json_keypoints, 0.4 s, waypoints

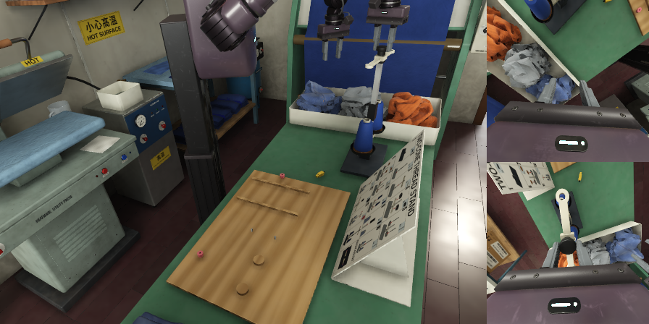R 551 -3 446, 1 0 -100, -77 64 -1, 32. L 426 197 367, 0 0 -100, -94 -34 0, 46. Base. Camera 199 -1074 756, -11 82 -57, 99 7 -9
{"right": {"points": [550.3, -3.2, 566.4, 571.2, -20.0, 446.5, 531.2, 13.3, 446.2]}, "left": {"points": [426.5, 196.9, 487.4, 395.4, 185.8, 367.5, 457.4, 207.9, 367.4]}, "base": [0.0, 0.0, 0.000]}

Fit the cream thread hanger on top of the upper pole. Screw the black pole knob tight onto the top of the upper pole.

{"right": {"points": [551.5, -4.5, 564.8, 553.2, -39.9, 444.9, 550.9, 30.1, 444.7]}, "left": {"points": [427.1, 196.7, 487.0, 396.0, 185.6, 367.1, 458.0, 207.7, 367.0]}, "base": [-0.1, 0.1, 0.000]}
